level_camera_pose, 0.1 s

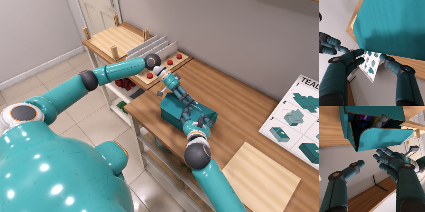R 119 580 446, 15 38 91, -95 -19 23, 34, tips 0 -26 145, 12 25 146, -12 25 146. L 109 614 538, 67 54 -51, 10 62 78, 35, tips 0 27 146, 12 -25 146, -12 -25 146. Base. Camera 1646, -3 76 65, 100 4 0
R530645361515538591405481523034t500500500i500500500m500500500 L527653384567554449510562578035t500500500i500500500m500500500 B500500500

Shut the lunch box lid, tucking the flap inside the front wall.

R522647364507541591404479517034 L527654385567554449510562578035t500501500
